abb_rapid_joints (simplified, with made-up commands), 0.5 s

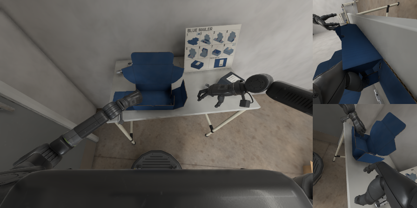R joints 77 78 -89 111 102 -44 -35, 404 -290 106, 1 1 -100, 52 86 1, 82, tips 15 0 125, 23 95 127, 6 98 125, -10 40 66, -21 39 60. L joints 20 41 -46 111 10 -26 -43, 507 127 48, 90 10 -41, -9 100 3, 0, tips 15 -40 124, 17 -52 125, 7 -45 62, -10 -43 56, -22 -41 51. Torso joints 291. Base. Head 0 55. Camera 81 -2 588, 54 0 -84, 0 -100 0
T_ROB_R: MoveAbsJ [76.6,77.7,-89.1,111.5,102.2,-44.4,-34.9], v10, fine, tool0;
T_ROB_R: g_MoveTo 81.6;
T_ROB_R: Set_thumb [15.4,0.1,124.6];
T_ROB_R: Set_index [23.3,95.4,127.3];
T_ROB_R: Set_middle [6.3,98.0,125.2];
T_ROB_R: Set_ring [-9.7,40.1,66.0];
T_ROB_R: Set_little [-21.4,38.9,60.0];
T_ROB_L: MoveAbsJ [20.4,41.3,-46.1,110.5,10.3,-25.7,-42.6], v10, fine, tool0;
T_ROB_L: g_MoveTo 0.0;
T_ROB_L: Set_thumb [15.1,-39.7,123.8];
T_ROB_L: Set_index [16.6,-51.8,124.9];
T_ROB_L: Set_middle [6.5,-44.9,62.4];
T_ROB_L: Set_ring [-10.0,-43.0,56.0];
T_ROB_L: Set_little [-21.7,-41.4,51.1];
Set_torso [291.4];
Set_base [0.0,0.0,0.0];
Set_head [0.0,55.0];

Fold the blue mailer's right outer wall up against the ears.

T_ROB_R: MoveAbsJ [70.1,77.1,-87.7,109.4,113.6,-32.0,-47.0], v60, fine, tool0;
T_ROB_R: g_MoveTo 61.0;
T_ROB_R: Set_thumb [15.2,9.7,124.5];
T_ROB_R: Set_index [23.3,85.0,125.4];
T_ROB_R: Set_middle [6.2,84.1,125.2];
T_ROB_R: Set_ring [-9.9,40.2,65.6];
T_ROB_R: Set_little [-21.1,39.0,59.7];
T_ROB_L: MoveAbsJ [19.7,40.9,-46.0,109.5,9.4,-24.8,-42.8], v20, fine, tool0;
T_ROB_L: g_MoveTo 0.4;
T_ROB_L: Set_thumb [19.5,-59.9,115.6];
T_ROB_L: Set_index [20.5,-32.1,115.9];
T_ROB_L: Set_middle [6.5,-44.8,62.2];
T_ROB_L: Set_ring [-10.2,-43.3,55.8];
T_ROB_L: Set_little [-21.0,-40.7,51.9];
